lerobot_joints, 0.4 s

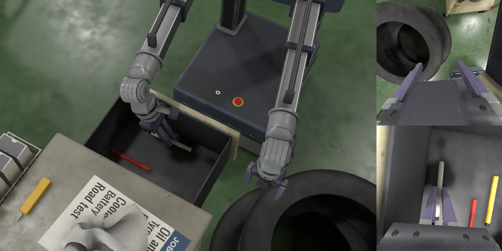R joints -10 169 157 22 -91 97, 748 44 834, -8 36 -93, 100 6 -6, 10. L joints 14 147 170 0 -90 -14, 746 344 817, 0 0 -100, 0 -100 0, 80. Torso joints 567. Camera 1315 417 2174, -42 -23 -88, -49 87 0
{"right_j1.pos": -10.0, "right_j2.pos": 169.5, "right_j3.pos": 157.2, "right_j4.pos": 21.9, "right_j5.pos": -90.6, "right_j6.pos": 97.4, "right_grip.pos": 13, "left_j1.pos": 14.0, "left_j2.pos": 146.7, "left_j3.pos": 170.5, "left_j4.pos": 0.0, "left_j5.pos": -90.1, "left_j6.pos": -14.0, "left_grip.pos": 100, "t1.pos": 566.5}

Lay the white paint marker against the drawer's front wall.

{"right_j1.pos": -9.9, "right_j2.pos": 167.1, "right_j3.pos": 154.8, "right_j4.pos": 21.8, "right_j5.pos": -90.0, "right_j6.pos": 100.3, "right_grip.pos": 0, "left_j1.pos": 14.0, "left_j2.pos": 146.8, "left_j3.pos": 170.5, "left_j4.pos": 0.0, "left_j5.pos": -90.0, "left_j6.pos": -14.0, "left_grip.pos": 100, "t1.pos": 566.5}
